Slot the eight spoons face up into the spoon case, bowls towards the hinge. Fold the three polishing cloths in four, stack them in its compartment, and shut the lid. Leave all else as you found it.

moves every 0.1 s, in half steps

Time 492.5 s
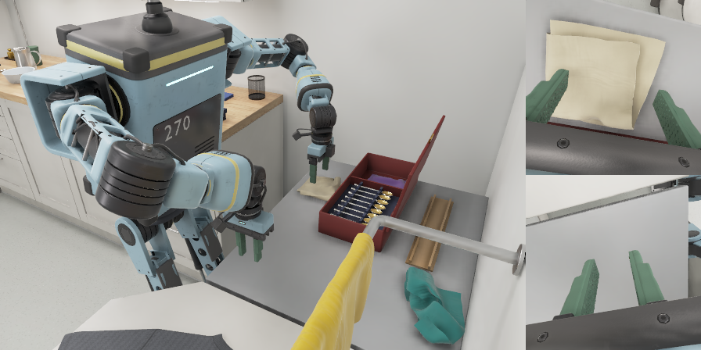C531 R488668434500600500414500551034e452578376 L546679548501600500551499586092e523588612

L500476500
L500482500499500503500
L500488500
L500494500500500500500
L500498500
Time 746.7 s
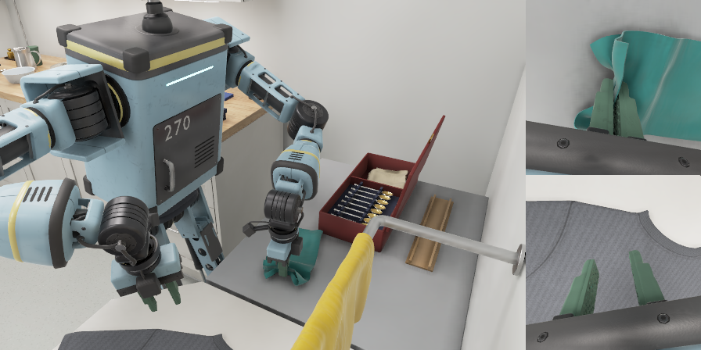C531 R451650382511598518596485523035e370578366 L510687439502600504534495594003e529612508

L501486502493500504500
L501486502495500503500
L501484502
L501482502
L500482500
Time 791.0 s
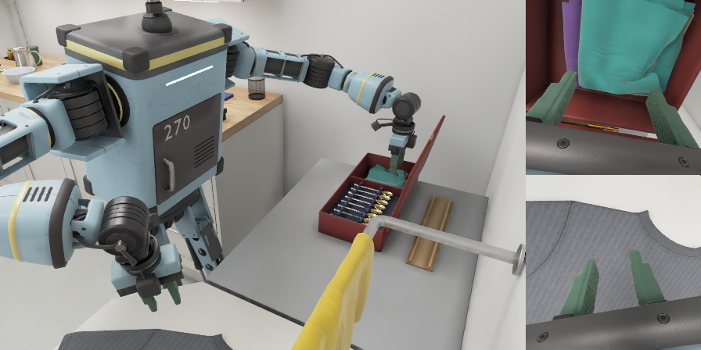C531 R451650382511598518596485523035e370578366 L608668541500600500552500586075e543596579

L488456499
L488456499
L487458500
L489462501
L491468500
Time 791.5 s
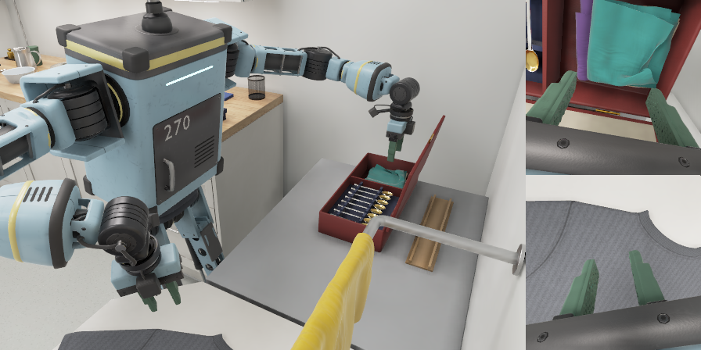C531 R451650382511598518596485523035e370578366 L605656541501600500552500586075e542592585

L493478499501500502500
L496486500
L498492501
hold
hold
hold
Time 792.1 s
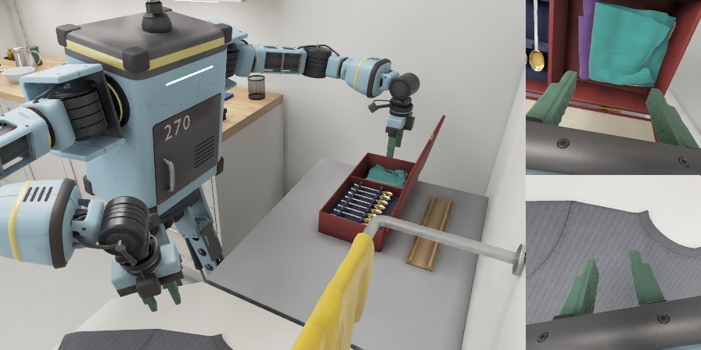C531 R451650382511598518596485523035e370578366 L604653541500600500552500586075e542590586

L500496496
L498492492499500498500
L496482487498500496500
L496476484498500496497
L495468476498500496500
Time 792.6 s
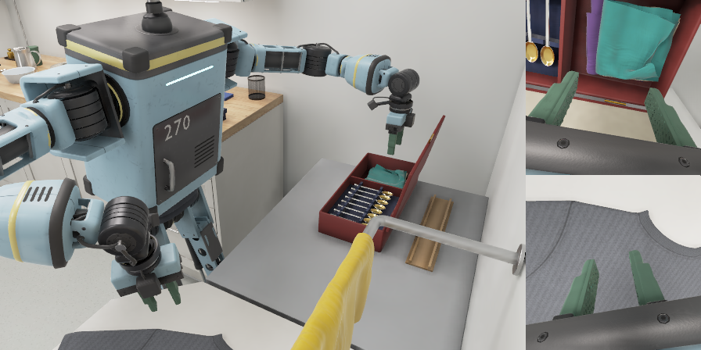C531 R451650382511598518596485523035e370578366 L603648538502600499551500586072e542589586

L492460470496500496500
L491454469495500494500
L491454469496500493496
L490454467496500493500e504480498
L492452466495500494500
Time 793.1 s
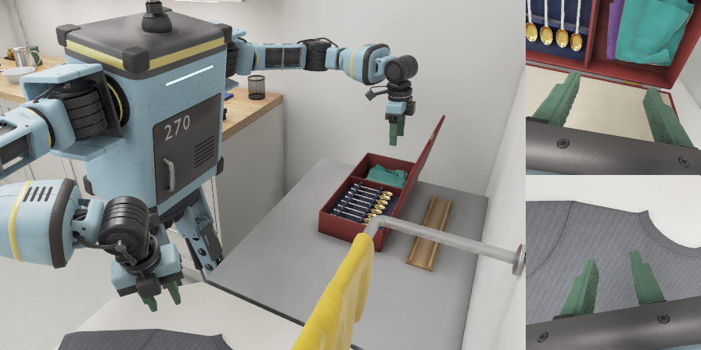C531 R451650382511598518596485523035e370578366 L601637530508600496552500586068e542586586

L495454467495500494500
L496458466496500493500
L498460465496500493500
L500462464495500494497
L503466465494500492500
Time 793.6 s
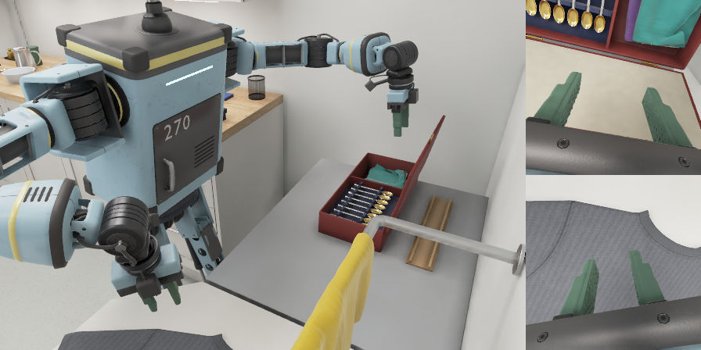C531 R451650382511598518596485523035e370578366 L600624520515598490551500586065e544582584

L505466466496500491500
L507468465496500491500
L507470465494500492500
L509474469494500492500
L513478471496500491500
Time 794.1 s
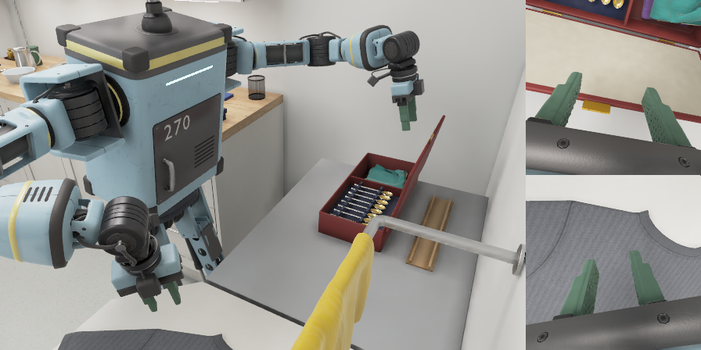C531 R451650382511598518596485523035e370578366 L602617511523596486551500586065e545580579

L516482474496500493500
L517486476497500495500
L519490479497500495500
L521492483
L518496487496500497500
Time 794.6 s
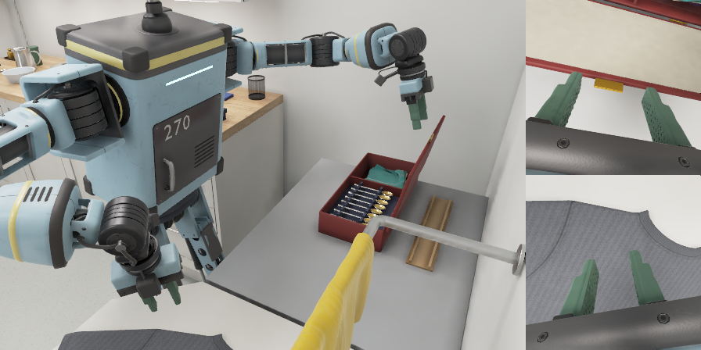C531 R451650382511598518596485523035e370578366 L607613505528595483551500586065e547580574

L514498488
L509498491499500498500
L506498495
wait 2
L500500500
hold
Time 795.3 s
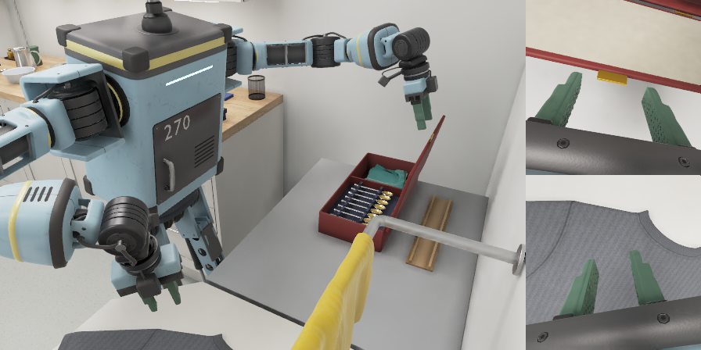C531 R451650382511598518596485523035e370578366 L609612503529594482551500586065e548580571

hold
L502502499
L505506497501500502497
L508514494502500504500
L512518492504500504500e505496479
L515520490504500504500
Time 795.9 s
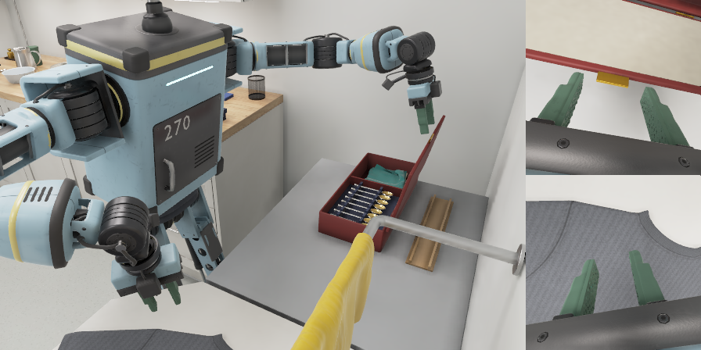C531 R451650382511598518596485523035e370578366 L612616502526595485551500586062e549579568

L515520490503500505495
L513518491503500505500
L513518494503500505500
L509516496
L505514497
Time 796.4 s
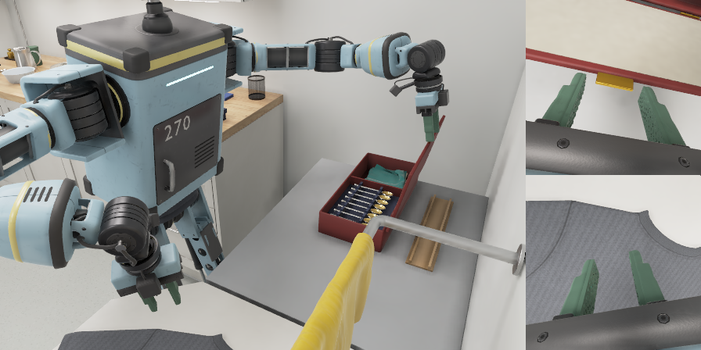C531 R451650382511598518596485523035e370579366 L615621500522597486551501586057e550580562

L504510498
L502510499
L502510499
L502510499
L502506499
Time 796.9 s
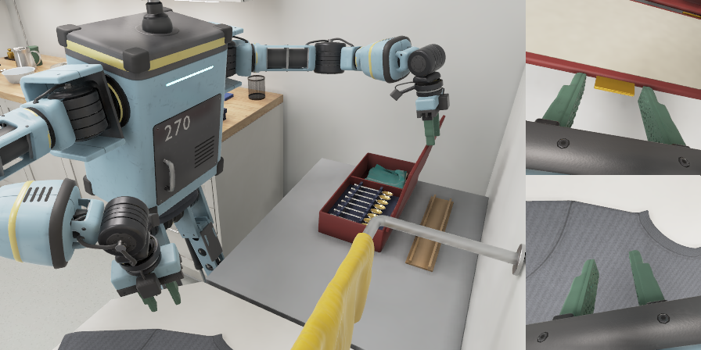C531 R451650382511598518596485523035e370578366 L616623499522597486551500586057e550581561

L502504499
hold
hold
L500504500500500500497
L498504501500500500493
L496502502
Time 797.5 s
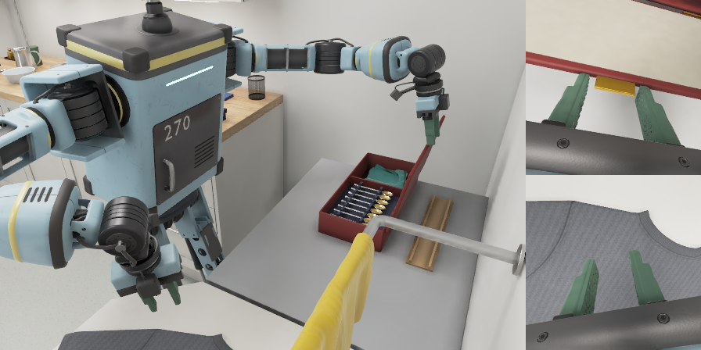C531 R451650382511598518596485523035e370579366 L616623499523596486551500586050e550581561

L496502504
L496502504
hold
L498502501
L498502501501500502460
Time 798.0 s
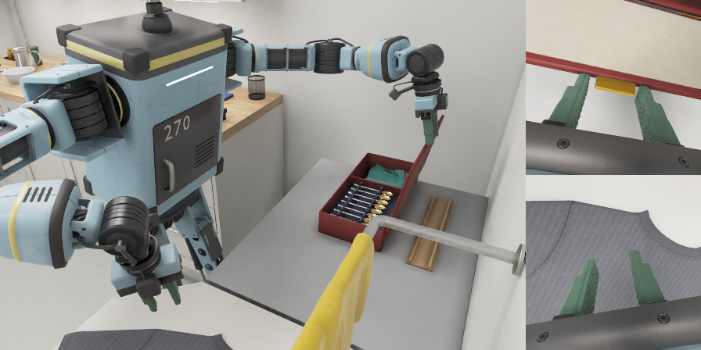C531 R451650382511598518596485523035e370579366 L615623500523596486551500586050e550582562

L498502501501500502460
L498502501500500500460
L500502500500500500460
hold
hold
hold
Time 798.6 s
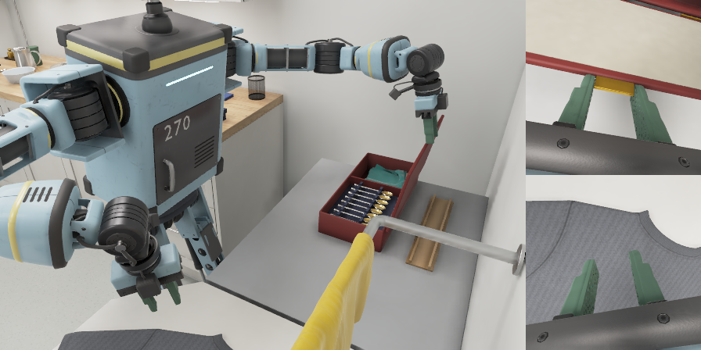C531 R451650382511598518596485523035e370579366 L615623500522597487551500586040e550582562

L498502501
L496502502
L493502504499500498500
L489502505
L487502506499500498500
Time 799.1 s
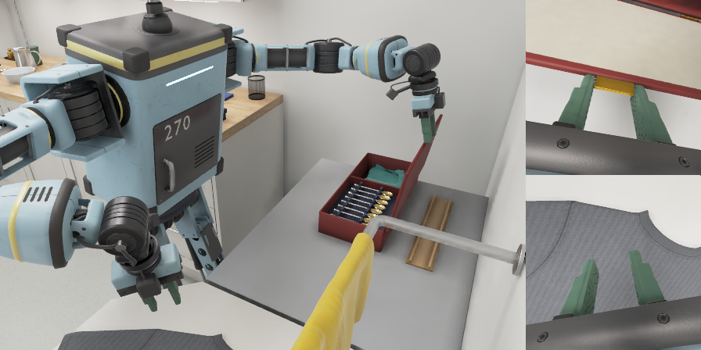C531 R451650382511598518596485523035e370578366 L613622501524596486551500586040e549582564

L484502508
L481502512499500498500
L479502513498500496500
L476502514498500496500
L474504515498502496500
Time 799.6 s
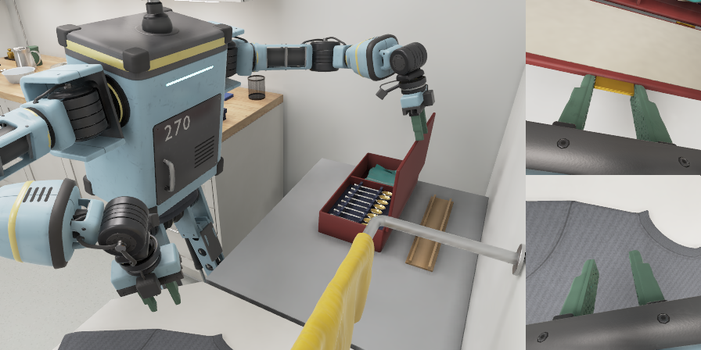C531 R451650382511598518596485523035e370579366 L608622504529594483551500586040e548583573

L472506516498502496500
L470506517498502496500
L469508518498500496500
L469510518498500496500
L470510517496500496500e484498539
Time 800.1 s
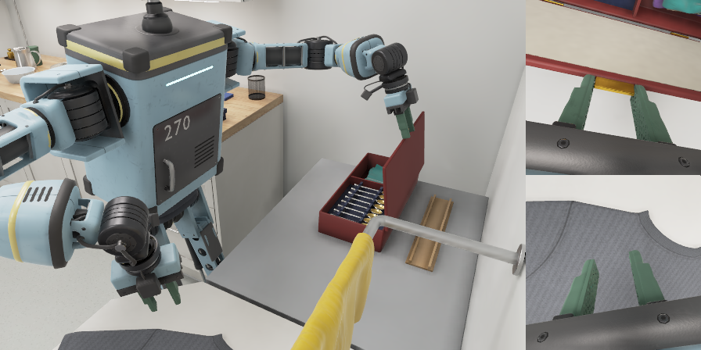C531 R451650382511598518596485523035e370578366 L601622509534592480551500586040e544584583

L470512517496502496500
L470514517497500495500
L470514517497500495500
L470516517496500496500
L472518516496500496500
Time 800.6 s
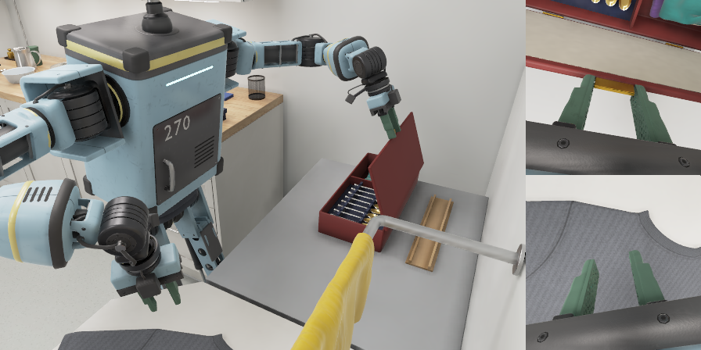C531 R451650382511598518596485523035e370578366 L593625513540589476551500586040e538584594

L472518516497500495500
L473520518498500496500
L474520515496500496500
L476520514496500496500
L476522514497500495500
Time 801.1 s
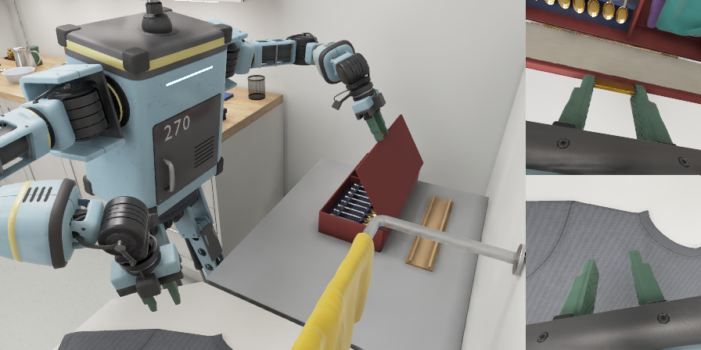C531 R451650382511598518596485523035e370579366 L585629518545585473551500586040e532584603

L476522514497500495500
L478522513496500496500
L479522513496500496500
L484520513498500496500
L485520510498500496500
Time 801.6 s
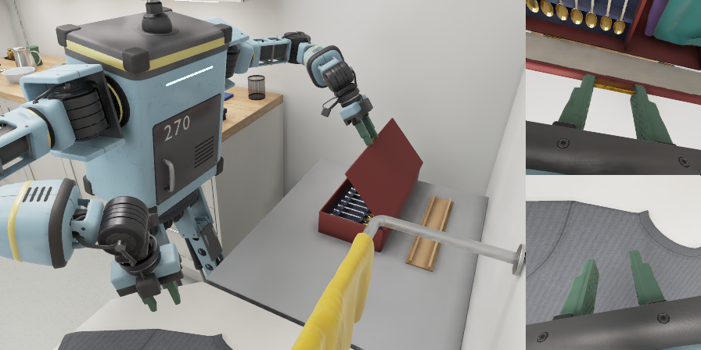C531 R451650382511598518596485523035e370578366 L580633521550581470551500586040e527584609

L488516508
L494512505500500500500
hold
hold
hold
L499506503500500500500
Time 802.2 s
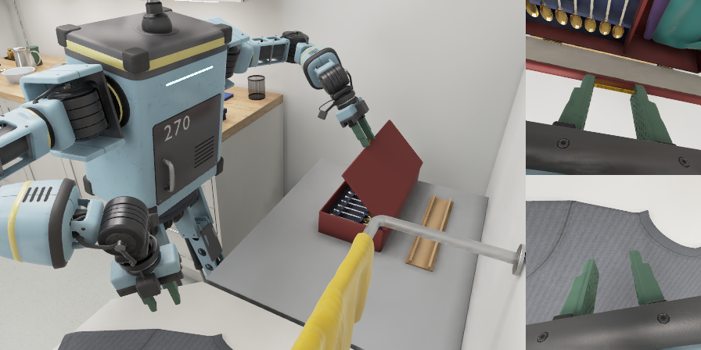C531 R451650382511598518596485523035e370578366 L578635522551580470551500586040e525584611

L496510504
L492514506499500498500
L488520508496500497500
L485524510496500497500
L484528513496500497500
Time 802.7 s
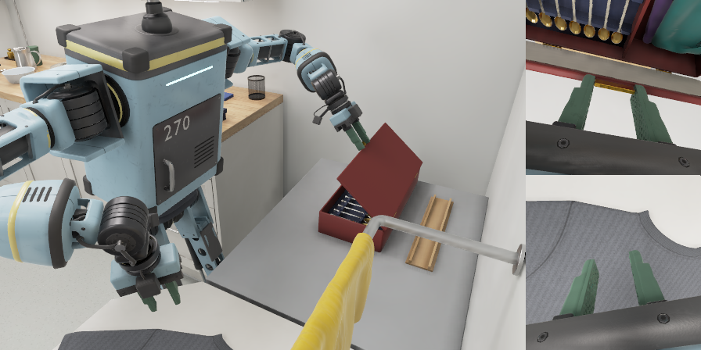C531 R451650382511598518596485523035e370578366 L575638524554578468552500586040e523583614

L486530512496500497500
L486532512496500496500
L485532510496500496500
L485532510496500496500
L485534510496500496500
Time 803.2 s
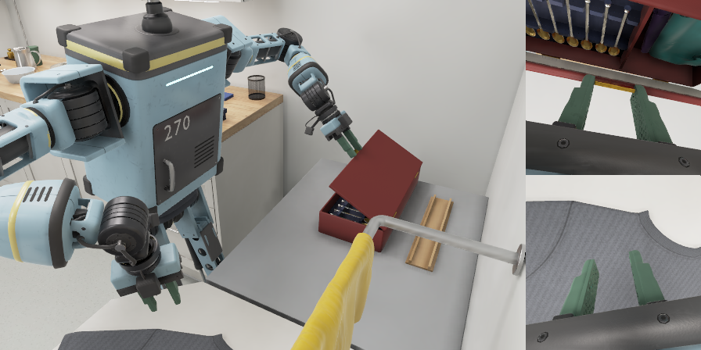C531 R451650382511598518596485523035e370578366 L571646527559573465552500586040e519583617

L487534509496500496500
L488532508496500497500
L490532507496500497500
L490532507496498496500
L492532506496498496500
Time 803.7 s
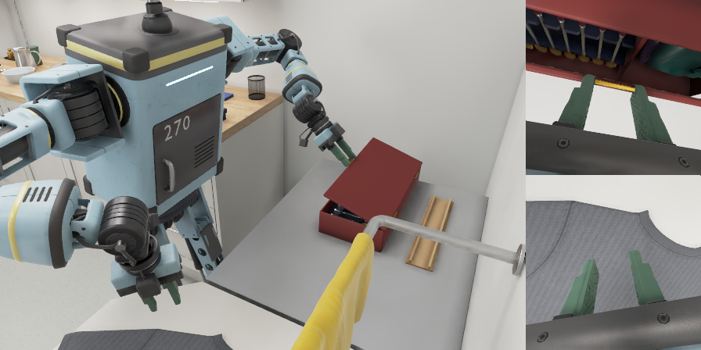C531 R451650382511598518596485523035e370578366 L567655529564566461552500586040e518585617

L492530506498500496500
L494530505498500496500
L494528505498500496500
L496528504498500496500
L496528504498498496500
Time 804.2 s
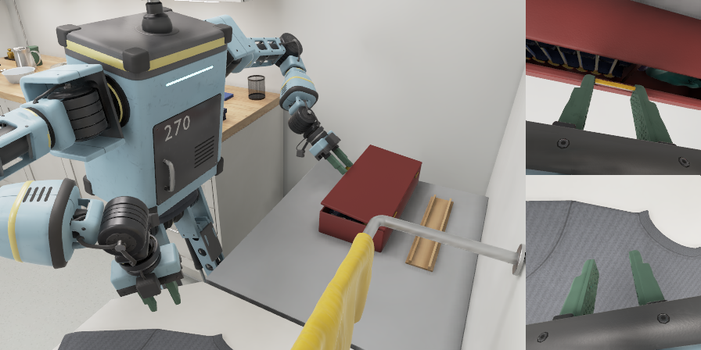C531 R451650382511598518596485523035e370578366 L566663530567562459552500586040e518588616

L496524504499498498500
L497520504499500498500
L497518504499500498500
L497516504499500498500
L497516504
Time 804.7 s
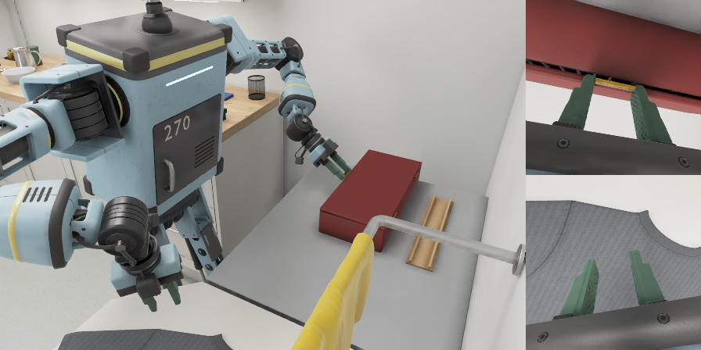C531 R451650382511598518596485523035e370578366 L565668530569558458552500585040e519591615

L497512504500498500500
L497510504
L497512504
L497514504
L497516504501500502500
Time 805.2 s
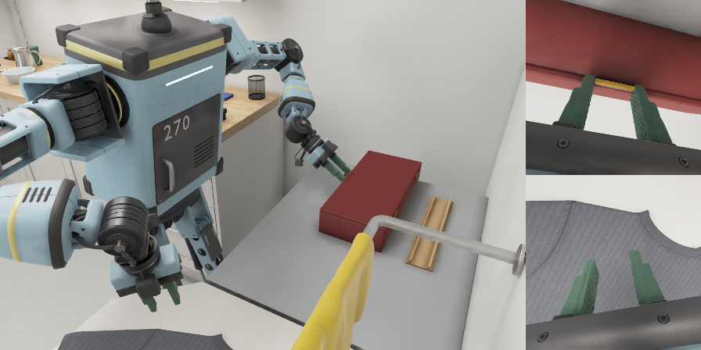C531 R451650382511598518596485523035e370578366 L565669530571557457552500586040e519592615

hold
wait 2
L498514501
L498510501
L498508501
L498506501
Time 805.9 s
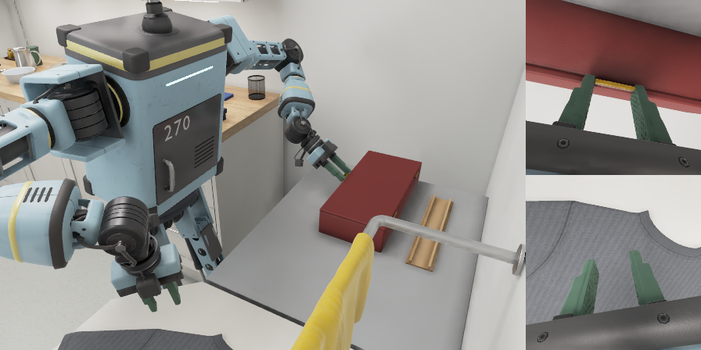C531 R451650382511598518596485523035e370579366 L565669530571556457552500585040e519593615

L497504499502498504522
hold
hold
hold
R500502500501500502540
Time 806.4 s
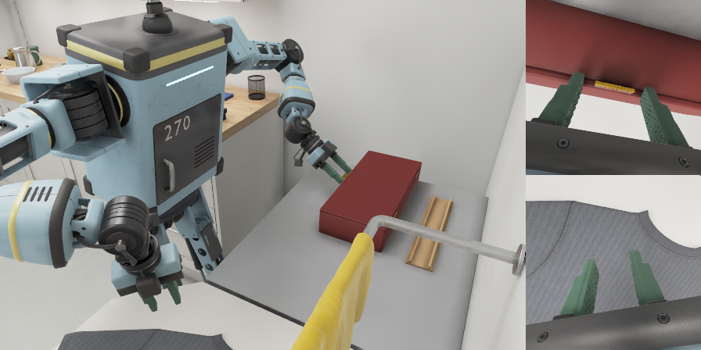C531 R451650382511598518596485523035e370579366 L565669530570558458551500586061e519593615

R500502500501500502540 L498498501
R500500500500500500540 L496496502
R500500500500500500540 L496494504
R500500500500500500533 L492492506
L490488507501500502500
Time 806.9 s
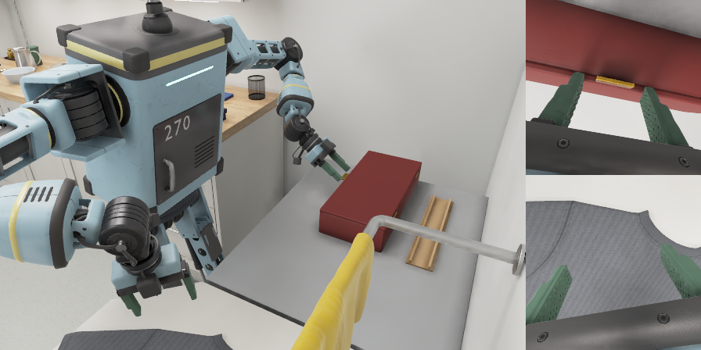C531 R451650382511598518596485523096e370578366 L564668531570558458551500586062e518591616

L489482505503500505508
L488476504504500509500
L488474504508500512520
L490470503511500517500
L490468503513500521513
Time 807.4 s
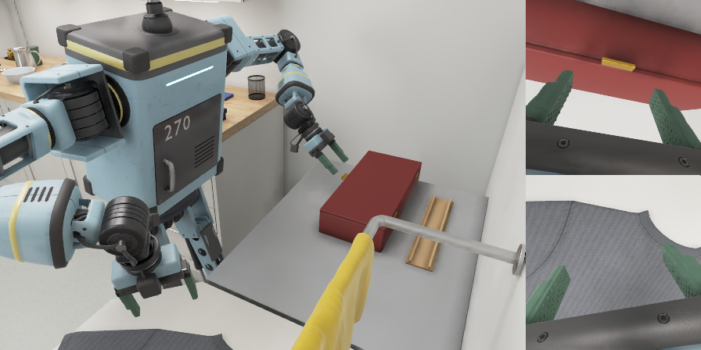C531 R451650382511598518596485523100e370578366 L561661532564567462551500586082e516585618

L491466500513500522500
L490464498514500524505
L489464496515500526500
L489464496515500526500
L489466496515502526500
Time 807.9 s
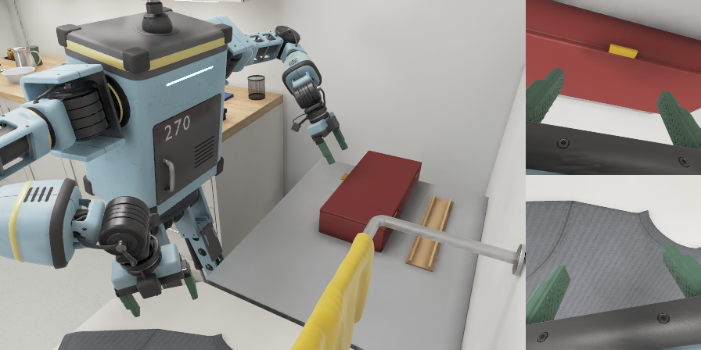C531 R451650382511598518596485523100e370578366 L558651532547584472551500586100e517582618

L488466495516502528500
L488466495515500526500
L488468495514500524500
L489472496513500521500e523500479
L492478497510500515500
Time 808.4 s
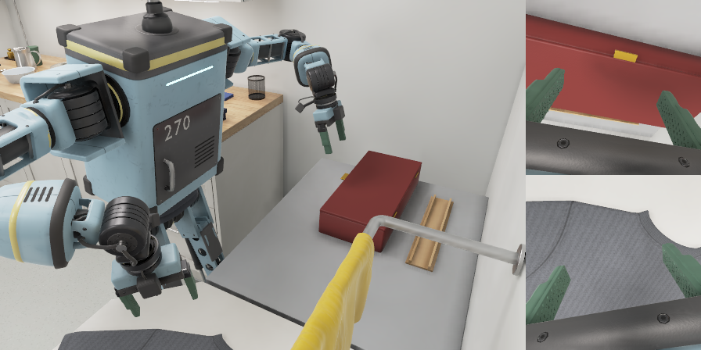C531 R451650382511598518596485523100e370578366 L555641530525596485552500586100e523583613

L496484497505500511500
L497492499504500507500
hold
L500498500501500502500
hold
